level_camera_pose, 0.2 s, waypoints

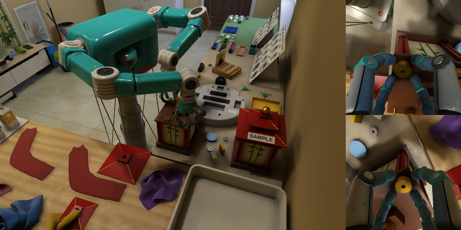R 45 675 712, 0 100 -1, -99 0 11, 35, tips 0 -24 123, 25 0 123, 0 24 123, -25 0 123. L -29 675 880, 1 100 0, 84 -1 54, 36, tips 0 24 123, 24 0 124, 0 -25 123, -25 0 123. Base. Camera 872, -2 66 75, 100 2 0
R511669428500600499401500511035t500500500i500500500m500500500r500500500 L493669470501600500584499554036t500500500i500500500m500500500r500500500 B500500500

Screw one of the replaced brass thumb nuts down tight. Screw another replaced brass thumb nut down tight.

R511669428500600499401500511026t500507500i495500500m500493500r507500500 L493669470501600500585499553026t500493500i494500499m500507500r507500500
